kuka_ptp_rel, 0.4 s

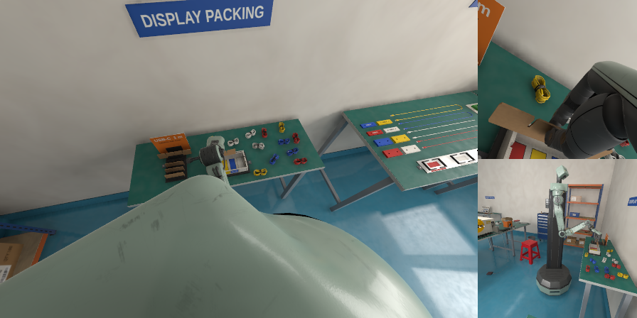R joints -78 6 119 -15 -84 16, 227 504 896, 8 9 -99, 53 84 11, 0, tips 20 48 148, 23 64 150, 8 54 76, -13 51 67. Torso joints 632. Base. Head 56 59. Camera 69 57 1597, 29 43 -85, 83 -56 0

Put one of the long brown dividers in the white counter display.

PTP_REL {A1 5.23, A2 -2.90, A3 1.19, A4 1.98, A5 3.08, A6 -3.68}
